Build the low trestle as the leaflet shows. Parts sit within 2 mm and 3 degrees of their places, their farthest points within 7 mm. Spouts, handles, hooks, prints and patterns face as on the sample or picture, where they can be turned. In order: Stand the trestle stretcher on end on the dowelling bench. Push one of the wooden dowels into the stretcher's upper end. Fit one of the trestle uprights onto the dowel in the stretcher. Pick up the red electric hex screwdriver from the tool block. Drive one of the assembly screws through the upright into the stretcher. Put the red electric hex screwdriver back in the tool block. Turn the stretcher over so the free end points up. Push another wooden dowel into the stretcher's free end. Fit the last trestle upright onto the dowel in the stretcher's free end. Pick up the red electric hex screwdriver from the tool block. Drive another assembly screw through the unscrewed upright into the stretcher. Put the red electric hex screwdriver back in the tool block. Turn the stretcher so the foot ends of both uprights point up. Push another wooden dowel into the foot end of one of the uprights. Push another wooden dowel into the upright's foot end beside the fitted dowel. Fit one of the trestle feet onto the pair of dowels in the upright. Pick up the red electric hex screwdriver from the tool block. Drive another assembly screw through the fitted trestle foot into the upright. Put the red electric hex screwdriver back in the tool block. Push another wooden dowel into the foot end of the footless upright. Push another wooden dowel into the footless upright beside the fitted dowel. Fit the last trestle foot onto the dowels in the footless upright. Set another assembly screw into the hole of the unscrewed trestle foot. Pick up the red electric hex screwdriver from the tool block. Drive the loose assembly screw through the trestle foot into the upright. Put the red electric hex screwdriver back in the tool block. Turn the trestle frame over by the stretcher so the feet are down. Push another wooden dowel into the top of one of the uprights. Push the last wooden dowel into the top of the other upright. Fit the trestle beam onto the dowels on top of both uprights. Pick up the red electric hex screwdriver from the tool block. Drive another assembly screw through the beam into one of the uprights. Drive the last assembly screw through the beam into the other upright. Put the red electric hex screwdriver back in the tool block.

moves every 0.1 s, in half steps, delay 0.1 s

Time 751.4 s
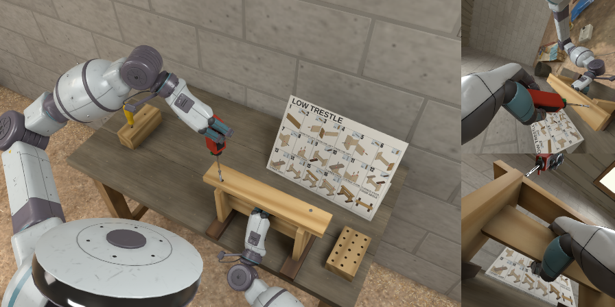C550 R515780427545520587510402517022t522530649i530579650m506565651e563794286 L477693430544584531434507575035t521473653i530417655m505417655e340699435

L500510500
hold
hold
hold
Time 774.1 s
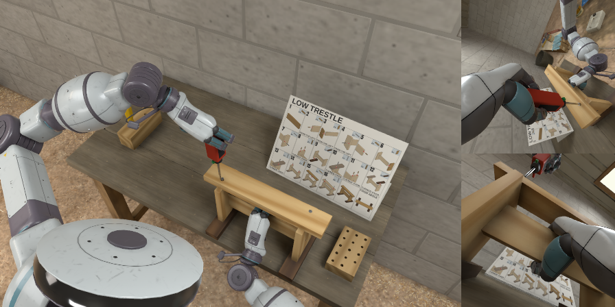C550 R515780427545520587510402518022t522530649i529579650m506566652e563795286 L476702432537585537423506563035t524472653i529416655m505417654e336700433

hold
hold
hold
hold
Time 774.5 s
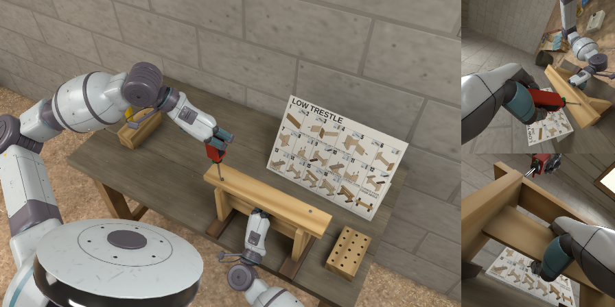C550 R515780427545520587510402518022t522530649i529579650m506566652e563795286 L476702432537585537423506563035t524472653i529416655m505417654e336700433

hold
hold
hold
hold
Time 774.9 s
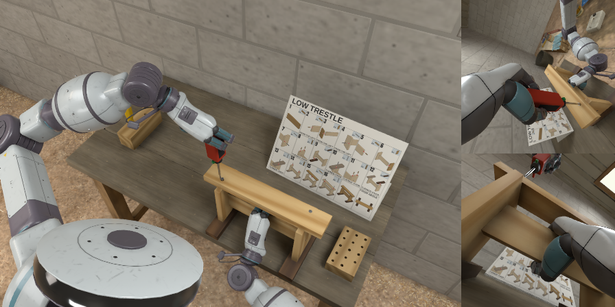C550 R515780427545520587510402518022t522530649i529579650m506566652e563795286 L476702432537585537423506563035t524472653i529416655m505417654e336700433

hold
hold
Rt503540487i500487498m500491497
hold
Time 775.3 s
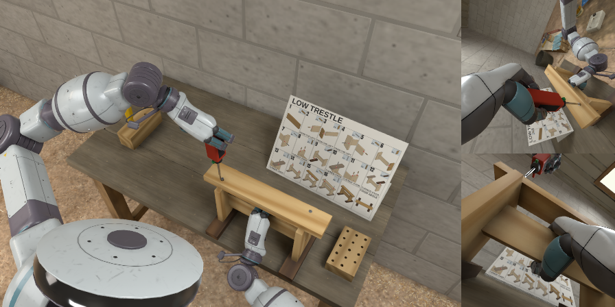C550 R515780427545520587510402518022t522530649i530580651m506566652e563795286 L476702432537585537423506563035t524472653i529416655m505417654e336700433

hold
hold
Ri500485496m501491496
hold
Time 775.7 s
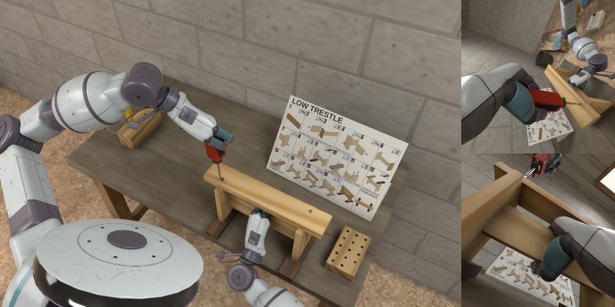C550 R515780427545520587510402518022t522530649i530580651m506566652e563795286 L476702432537585537423506563035t524472653i529416655m505417654e336700433

hold
hold
hold
hold
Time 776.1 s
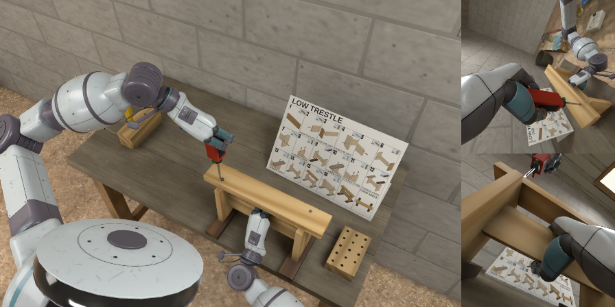C550 R515780427545520587510402518022t522530649i530579650m506565651e563795286 L476702432537585537423506563035t524472653i529416655m505417654e336700433

hold
hold
hold
hold
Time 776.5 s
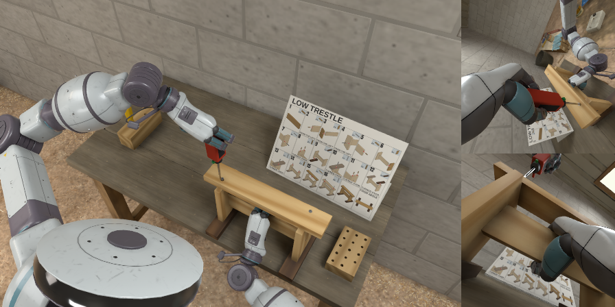C550 R515780427545520587510402518022t522530649i530579650m506565651e563795286 L476702432537585537423506563035t524472653i529416655m505417654e336700433

hold
hold
hold
hold
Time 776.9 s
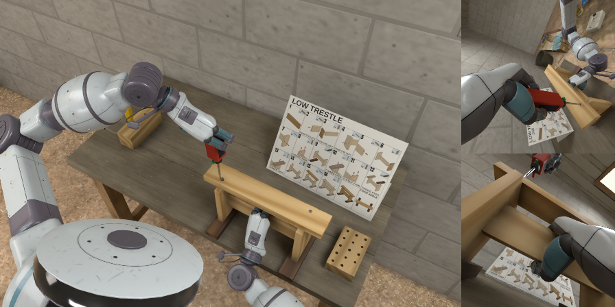C550 R515780427545520587510402518022t522530649i530579650m506565651e563795286 L476702432537585537423506563035t524472653i529416655m505417654e336700433

hold
hold
hold
hold
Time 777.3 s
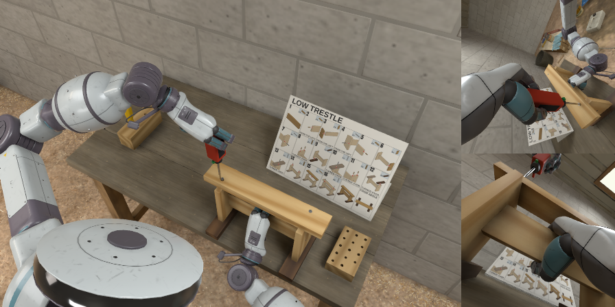C550 R515780427545520587510402518022t522530649i530579650m506565651e563795286 L476702432537585537423506563035t524472653i529416655m505417654e336700433

hold
hold
hold
hold
